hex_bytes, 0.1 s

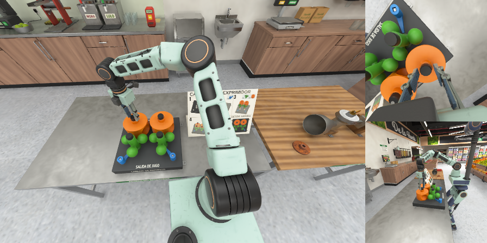R -284 531 446, -1 100 0, -90 -1 44, 48. Base. Camera 671, 0 80 61, 100 0 0

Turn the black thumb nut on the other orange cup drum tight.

8078037F880180357EA75800800800
